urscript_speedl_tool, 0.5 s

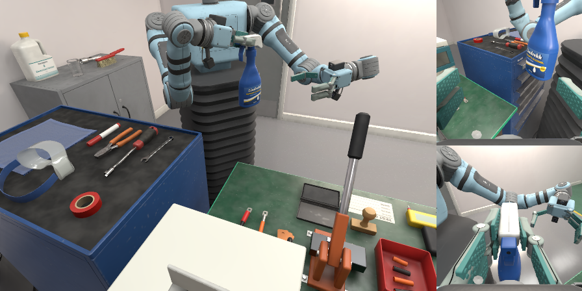R 74 154 759, 75 27 60, 62 1 -78, 24. L 247 290 729, -97 14 -22, -22 -1 97, 120. Camera 580, -3 57 82, 100 5 0

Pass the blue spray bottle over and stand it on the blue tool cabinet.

speedl(in_tool([0.001, -0.032, -0.015, 0.06, 0.01, -0.02]), a=5) # right
rq_move(255) # right
speedl(in_tool([0.000, -0.001, -0.001, 0.00, 0.00, 0.00]), a=5) # left
rq_move(0) # left
